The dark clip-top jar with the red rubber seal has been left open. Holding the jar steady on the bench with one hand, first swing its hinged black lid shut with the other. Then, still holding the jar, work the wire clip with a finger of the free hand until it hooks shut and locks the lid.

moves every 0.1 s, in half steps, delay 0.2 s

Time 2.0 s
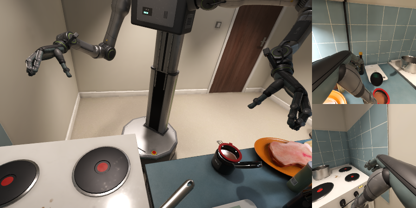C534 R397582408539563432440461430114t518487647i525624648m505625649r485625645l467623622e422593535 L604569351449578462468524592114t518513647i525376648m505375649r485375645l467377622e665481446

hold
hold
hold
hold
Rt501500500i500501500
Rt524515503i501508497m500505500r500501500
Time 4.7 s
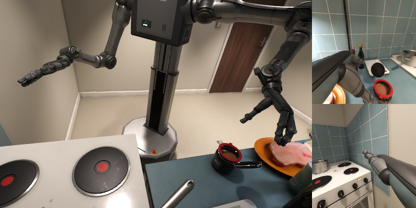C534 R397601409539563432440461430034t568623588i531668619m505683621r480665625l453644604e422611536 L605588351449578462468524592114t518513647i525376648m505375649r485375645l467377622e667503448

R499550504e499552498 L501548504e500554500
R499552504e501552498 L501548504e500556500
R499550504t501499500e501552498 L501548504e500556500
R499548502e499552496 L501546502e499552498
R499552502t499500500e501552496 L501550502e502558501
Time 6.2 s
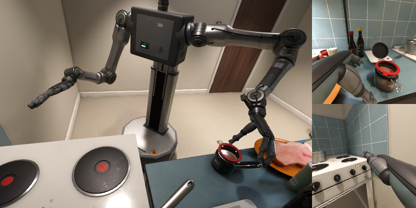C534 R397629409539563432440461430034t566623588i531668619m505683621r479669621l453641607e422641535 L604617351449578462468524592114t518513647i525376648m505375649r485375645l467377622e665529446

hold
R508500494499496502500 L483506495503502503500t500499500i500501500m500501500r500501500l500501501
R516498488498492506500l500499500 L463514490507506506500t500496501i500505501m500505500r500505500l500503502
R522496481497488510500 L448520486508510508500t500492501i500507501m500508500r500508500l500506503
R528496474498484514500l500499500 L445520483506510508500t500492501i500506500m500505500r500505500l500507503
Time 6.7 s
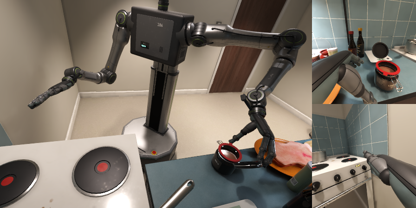C534 R397630409539563433440461430034t566623588i531668619m505683621r479669621l453644604e422641535 L604618351449578463468523592114t518512647i525376649m505376649r485375645l467377623e666530447

R534496468497480518500l499505494 L442520484506508508500i500504500m500505500r500505500l500503501
R537496462497476520500 L440518484504506507500t500499500i500499500m500501500r500504500l500499500
R545494458494474521500 L444518487503506505500t500494501i500502501m500503500
R548494455494472521500 L451516489501504502500t500499500i500502500l500502501
R546494459494474521500l500499500 L465512492t500497499i500505499m500505500r500504500l500503501
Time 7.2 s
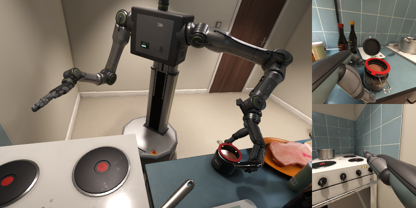C534 R404629402540566436454454424034t566623588i531668619m505683621r479669621l453643605e423640529 L592623347442576470472516595101t518503648i525384649m505384649r485384645l468387628e666556450

R536496468495480517500 L478506496t500499499i500502499m500505500r500505500
R521496483497488510500l500499500 L490502499t500497500i500504500m500505500r500505500l500501501
Rl499505494 Lt500497500m500501500
R502498501500498500500 Lt500490501i500507501m500502500r500505500l499501501
Lt500488501i500508501m500502500
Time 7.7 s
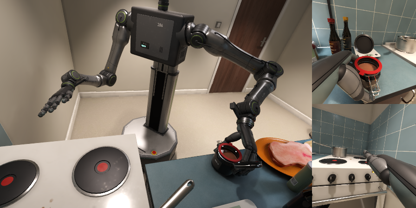C534 R413629394541570441474447419034t566623588i531668619m505683621r479669621l453641608e425637520 L585626345441576472474515595092t518499648i525388649m505390649r485390645l468391629e663569449

Lt500484500i500510501m500504500
Rl500499500 Lt500485500i500510501
hold
Rl500499500 Lt500484499i500513500m500504500r500502500l500501500
Rl499505494
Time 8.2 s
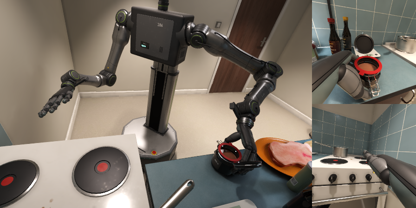C534 R413629394541570441475447419034t566623588i531668619m505683621r479669621l453643605e425637519 L585626345441576472474515595082t518492649i525391649m505393649r485395645l467394630e663570450

Lr500502500
R499498504 L499496504
hold
Rl500499500
hold
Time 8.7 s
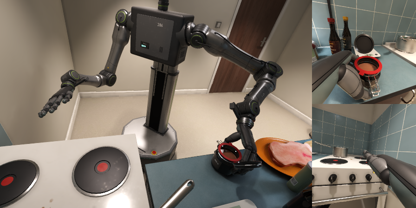C534 R413629394541570441475447419034t566623588i531668619m505683621r479669621l453644604e425637519 L585626345441576472474515595081t518492649i525391649m505394649r485397645l468400631e663570450

Rl500499500
Rl499505494 L498494506
L500492508
hold
hold
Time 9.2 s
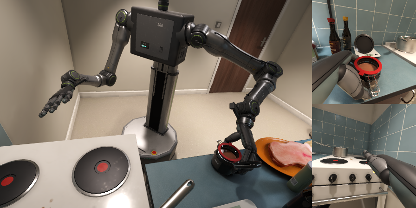C534 R413629394541570441475447419034t566623588i531668619m505683621r479669621l453642606e425637519 L585626345441576472474515595081t518492648i525391649m505394649r485397645l468400631e663570449

Rl500499500
hold
Rl500499500 Lt503484499
R505496497499498502500l499505494 L497494503500502500500
R522496481497488510500 L489494501500506500500
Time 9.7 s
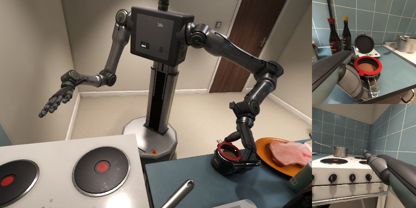C534 R413629394541570441475447419034t566623588i531668619m505683621r479669621l453641608e425637519 L585625345441576472474514595081t517492648i525391649m505394649r485397645l468400631e663569450

R539494463495480517500 L478494496500512500500
R550494454494474521500 L465494492498522499500
R551494452496474522500 L455494490498528499500
R546494459497476520500l500499500 L449494488498532499500
R542494462495478517500 L445494487498532499500
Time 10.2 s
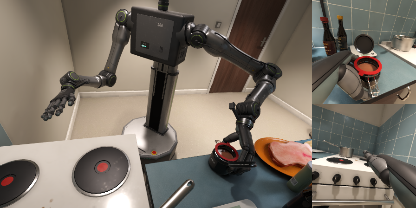C534 R419629388541572444490443418034t566623588i531668619m505683621r479669621l453644604e426635513 L581626344439576478482514597081t517492648i525392649m505394649r485397645l468400631e662571448

R539494465495480517500l500503496 L445494487498534499500
R539494465495480517500 L444494487498534499500
R543492464495478517500 L440494486500536500500
R546494461495476519500 L434494484499538502500
R549494457494474521500 L428494482500542500500t503483500
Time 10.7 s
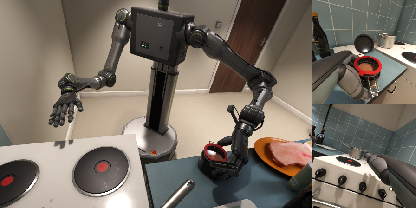C534 R429628379539576449511441420034t566623588i531668619m505683621r479669621l453643606e428630503 L569626341436576493506514599081t518492648i525392649m505394649r485397645l468400631e655580442

R552494454496474524500 L422494483498546501500
R552492452496472524500 L418494482498548499500
R552492452496472524500 L416494481498548499500
R552492454494472523500 L417494479498548499500
R551492456494472523500 L417494479498548499500
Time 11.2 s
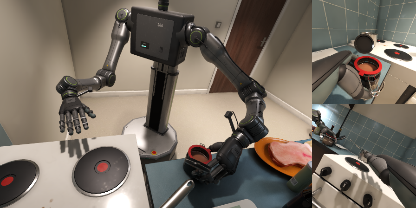C534 R440628369536581454536442427034t566623588i531668619m505683621r479669621l453643605e430623491 L554626338436576514537514592081t518492648i525392649m505394649r485397645l468400631e641592430

R551492456494472523500 L417494479498548499500
R552492454493470525500 L417494479500546500500
R552494454495472526500 L417494479500546500500
R549492455496472524500 L418494482500546500500
R548492459496474524500 L420494482498544499500
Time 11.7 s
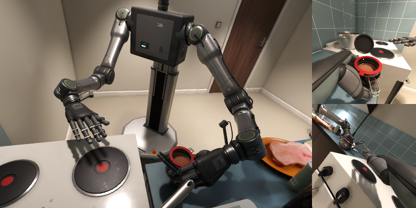C534 R451627359530585457561448440034t566623588i531668619m505683621r479669621l453643605e432611477 L536626333445576536567514573081t518492648i525392649m505394649r485397645l468400631e616598412

R543492464494476521500 L429492487498538499500
R535494472495480517500 L446492492498528499500
R525494484497486512500 L466492497498518499500
R514494495498492506500
R508494502
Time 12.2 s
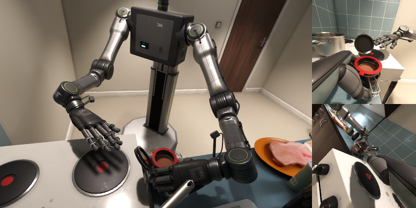C534 R460627350524588459578458454034t566623588i531668619m505683621r479669621l453643605e435596465 L522626330457575550585514551081t518492648i525392649m505394649r485397645l468399631e589593397

L499494504
hold
hold
hold
hold
R500494508
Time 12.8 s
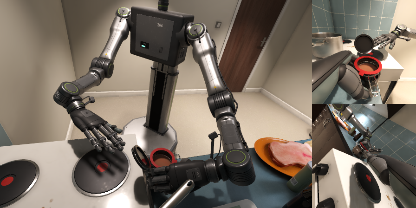C534 R461627349523588460580459456034t566623588i531668619m505683621r479669621l453643605e435593462 L521626330459576550586514549081t518492648i525392649m505394649r485397645l468399631e585591395

hold
hold
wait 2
R519498491
R538500475500498500500
R553500465
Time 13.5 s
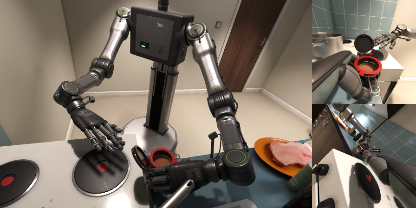C534 R461626349523588460580459456034t566623588i531668619m505683621r479669621l453644605e435593463 L521626330459576550586514549081t518492648i525392649m505394649r485397645l468399631e585591395

R551500466
R541496478
R534494491
R526490503
R523484508
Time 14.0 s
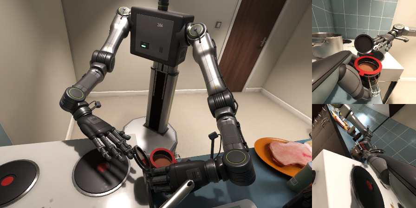C534 R471627342524589460580459457034t566623588i531668619m505683621r479669621l453644605e440580455 L521626330459576550586515549081t519492649i525392649m505394649r485397645l468399631e586591395

R520478512
R518472511
R516468509
R515468506
R517468507i500501498
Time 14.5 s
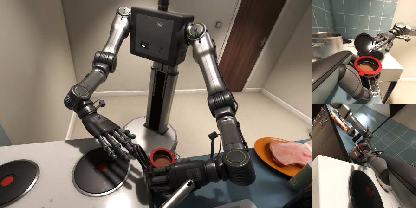C534 R475624342524589460580459457034t566623588i531668619m505682622r479669621l453644605e442581455 L521626330459576550586515549081t518492648i525392649m505394649r485397645l468399631e586591395

R519468507i500503496
R522472510i500504494
R522476510i500506492
R516484511i499506492
Ri499506491
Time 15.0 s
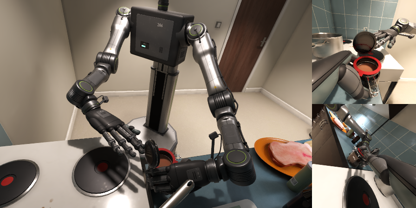C534 R479619342524589460580459457033t566623588i533666621m505683621r479669621l453644605e444582456 L521625329458576550586515549081t519492649i525392649m505394649r485397645l468399631e586591395

Ri499505492
Ri500501498
hold
Ri501500499
Ri501501499
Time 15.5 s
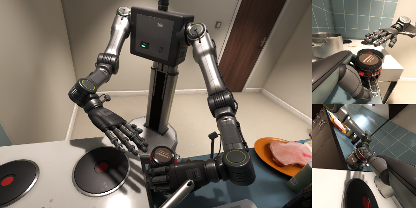C534 R481617342524588460580459457034t566623588i531668618m505683621r479669621l453644605e446583456 L521626330459576550586515549081t518492649i525392649m505394649r485397645l468399631e585591395

Ri500501499
Ri500501498
R502496509i500502497
Ri500503495
hold
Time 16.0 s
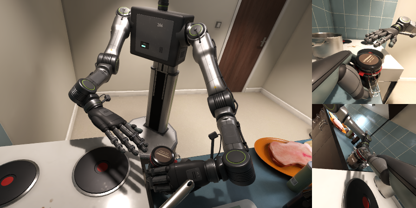C534 R481617342524588460580459457033t566623588i531666621m505683621r479669621l453644605e446583456 L521626330459576550586515549081t518492649i525392649m505394649r485397645l468399631e585591395

hold
R495498509 L501494504500490500500
R492498512502498499500 L503494505500480500500
R487498517502496499500 L504494507500468500500
R484498522502496499500 L506494510499460502500
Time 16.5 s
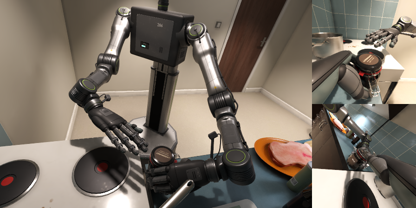C534 R481617343524589460580459457034t566623588i531667620m505683621r479669621l453644605e446583456 L521626330458576549585514551081t518492649i525392649m505394649r485397645l468399631e586592395

R480502528502496499500 L504494509499456502500
R479506532505496497500 L503494511499454502500
R482508535505494497500 L501494511499454502500
R484512535505494495500 L501494511499456502500
R489516539505492495500 L501494511499456502500
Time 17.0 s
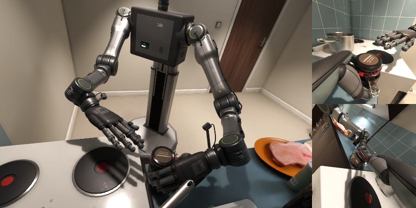C534 R477619347526589463581459458034t566623588i531667620m505683621r479669621l453644605e443586458 L521626330445576535566514574081t518492648i525392649m505394649r485397645l468399631e600601405

R491518539505494495500 L501494511499456502500
R494520538507494498500 L501494511499454502500
R496524536507494498500 L499494510499456502500
R499524535505494497500 L499494510500456500500
R499528533505494497500 L497494510500456500500
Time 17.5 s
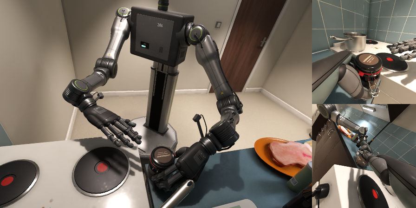C534 R475623354530590468582458460034t566623588i531667620m505683621r479669621l453644605e441592461 L521626330437576515538514591081t518492648i525392649m505394649r485397645l468399631e610607416

R500528531505494497500 L497494512498456499500
R502530530505494497500 L497494512498456499500
R505530528505494497500 L497494512498456499500
R506532524505494497500 L495494509500454500500
R507532521505494497500 L495496509500454500500
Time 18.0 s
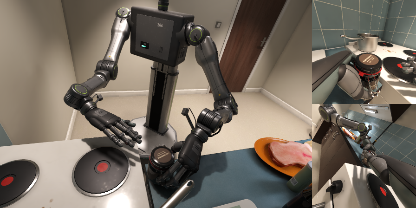C534 R475630360533590473583458462034t566623588i531667620m505683621r479669621l453644605e441596464 L521625331436576493507515599081t518492648i525392649m505394649r485397645l468399631e610614424

R505534518505494497500 L495496509500454500500t504483499i499512500m500503499
R505530514505496497500 L495496509500456500500
R503528511505496497500l500499501 L495494509500456500500
R504522507 L494494507500456500500
R503518505502496499500l499503496 L494494509500456500500
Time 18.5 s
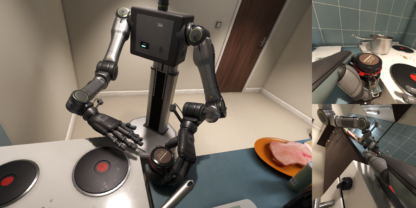C534 R476637363536591478583458464034t566623588i531667620m505683621r479669621l453644605e441597465 L520625331441576472473514595081t518492648i524392649m505394649r485397645l468398631e601623429

R503512505 L494496509501460498500
R501506504 L494494509501466498500
L495494505501476498500
R501498504500500500500
hold
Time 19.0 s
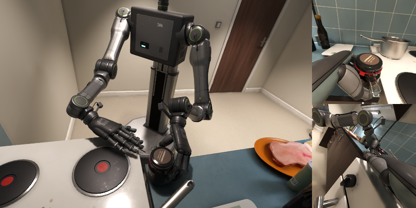C534 R477641363537591480584458465034t566623588i531667620m505683621r479669621l453644605e441594463 L520625332452576456447514583081t518492648i524392649m505394649r485397645l468398631e585631433

hold
R500496506
R503496505
R515496498
R530494489
R540492484
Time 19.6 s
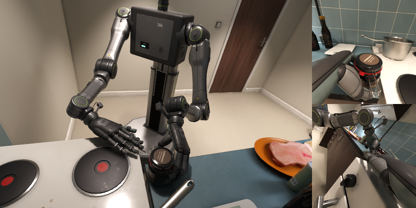C534 R477641363537591480584458465034t566623588i531667620m505683621r479669621l453644605e441594462 L520625331454576455444514582081t518492648i524392649m505394649r485397645l468398631e581632433

R539492486
R529492491 L501494504
R517490498
R507488504
R504482509
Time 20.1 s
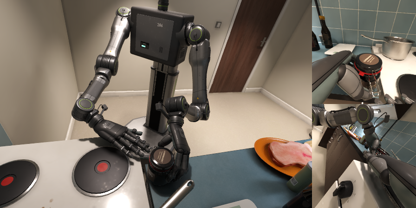C534 R484641359537591480584458465034t566623588i531667620m505683621r479669621l453644605e444585457 L520625331454576455444514582081t518492648i524392649m505394649r485397645l468398631e581632433

R500476515
R499468518
R498462516 Lt502483500i500512501
R501458513
R503458505
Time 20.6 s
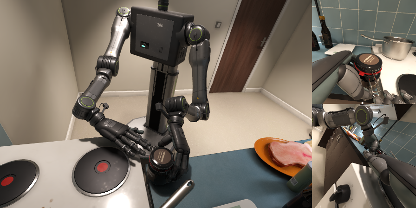C534 R485638360537591480584458465034t566623588i531667620m505683621r479669621l453644605e445588459 L520625332454576455444514582081t518492648i524392649m505394649r485397645l468398631e581632433

R506460500
R508464494
R511466491
R509474488
R508480492
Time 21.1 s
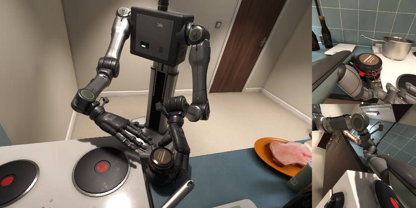C534 R486630360537591480584458465034t566623588i531667620m505683621r479669621l453644605e445590460 L520625332453576455444514582081t518492649i524392649m505394649r485397645l468398631e581632433

R505488497
hold
R501494504
hold
hold
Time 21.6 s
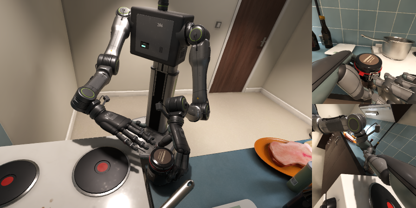C534 R487627357537591480584458465033t566623588i531667620m506682622r479669621l453644605e446584457 L520625332453576455444514582081t518492649i524392649m505394649r485397645l468398631e581632433

R483494518m499501498 L505494505498502499500
R465490530m499502498 L511494507
R441486542 L525496509498504499500
R431482548m499500500 L538494512498506499500
R423478547m500499501 L564494515500510500500
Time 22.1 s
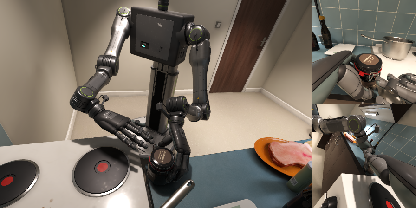C534 R485626358537591480584458465034t566623588i531667620m505683621r479669621l453644605e445587458 L520625332453576455445514582081t518492649i524392649m505394649r485397645l468397631e582632433

R423474545l500499500 L586494519500512500500
R425472540 L606494523500514500500
R430472535l499503496 L615494527500516500500
R443478528 L619494528500518500500
R459484522l499505494 L619494528500518500500
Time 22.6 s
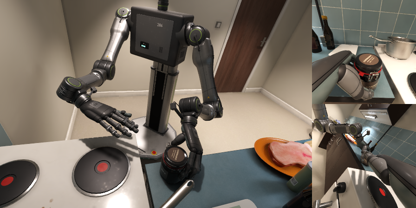C534 R469622367537591479584458465034t566623588i531667620m505683621r479669621l454641608e436597465 L534625335450576458450515586081t518492649i524392649m505394649r485397645l468397631e603627435

R477490515 L619494526500518500500
L621494527500516500500
R496496505 L622494525500516500500
L620494524500516500500
L612494524498516499500
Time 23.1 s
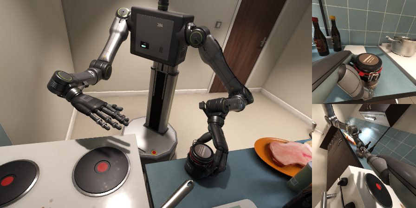C534 R461619371537591480584458465034t566623588i531667620m505683621r479669621l453644605e431598467 L559625340445576465462514591081t518492649i524392649m505394649r485397645l468397631e640604442

L601494524498516499500t501483499i501512500
Rl500499501 L580494518500512500500
L556494513501508498500
Rl499503496 L531494508
hold
